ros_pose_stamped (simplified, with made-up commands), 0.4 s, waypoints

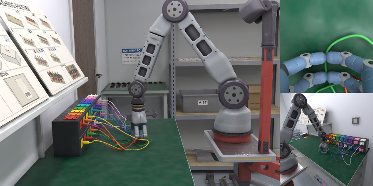R 692 -75 -3, 1 0 -100, -24 97 0, 0, tips 18 -8 130, 18 7 131, -18 7 131, -18 -7 131. Base. Camera 656 1373 476, 2 -99 -17, -100 -1 -2
pose: {position: {x: 0.6923, y: -0.0755, z: -0.0026}, orientation: {x: -0.120, y: 0.993, z: 0.002, w: 0.003}}
gripper: {position: 0.0000}
thumb: {thumb_x: 0.0180, thumb_y: -0.0075, thumb_z: 0.1304}
index: {index_x: 0.0184, index_y: 0.0069, index_z: 0.1305}
middle: {middle_x: -0.0184, middle_y: 0.0074, middle_z: 0.1309}
ring: {ring_x: -0.0184, ring_y: -0.0069, ring_z: 0.1308}
base: {forward: 0.0000, left: 0.0000, turn_left: 0.000}

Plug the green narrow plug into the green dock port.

pose: {position: {x: 0.6804, y: -0.0837, z: -0.0026}, orientation: {x: -0.121, y: 0.993, z: 0.002, w: 0.002}}
gripper: {position: 0.0005}
thumb: {thumb_x: 0.0180, thumb_y: -0.0030, thumb_z: 0.1283}
index: {index_x: 0.0184, index_y: -0.0003, index_z: 0.1275}
middle: {middle_x: -0.0184, middle_y: -0.0007, middle_z: 0.1278}
ring: {ring_x: -0.0184, ring_y: 0.0004, ring_z: 0.1277}
base: {forward: -0.0004, left: 0.0002, turn_left: 0.000}
